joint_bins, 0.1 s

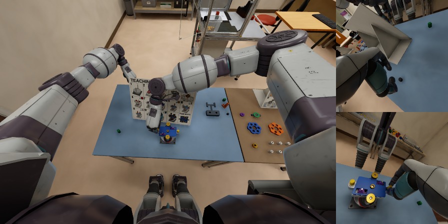R joints 89 23 -113 110 116 -60 -85, 340 66 133, -6 0 -100, -93 37 6, 0, tips 25 44 153, 27 71 155, 9 56 79. L joints 69 28 -67 43 98 -98 -122, 727 277 71, 0 -1 -100, 68 73 -1, 13, tips 24 -35 133, 26 -82 135, 9 -54 93. Torso joints 565. Base. Head 0 60. Camera 99 0 748, 50 0 -87, 0 -100 0

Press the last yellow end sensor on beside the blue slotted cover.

127 128 128 128 127 128 128 1 128 128 128 128 128 128 128 128 128 128 128 128 128 128 128 128 27 128 128 128 128 128 128 128 128 128 128 128 128 128 128 128
